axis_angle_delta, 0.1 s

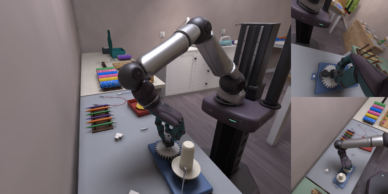R 545 57 84, 0 0 -100, -72 70 0, 19, tips 15 29 124, 24 63 125, 6 63 126, -10 40 61, -21 40 55. Camera 858 361 435, -53 -73 -43, -81 59 -1

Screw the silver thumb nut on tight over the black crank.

position: 0.0 0.0 0.0; rotation: 0.01 0.00 -1.00 34.0; gripper: 0.5; thumb: 0.1 1.4 -0.4; index: -0.1 -0.6 -0.2; middle: 0.0 -0.8 -0.3; ring: 0.0 0.0 -0.2; little: 0.0 0.0 -0.1
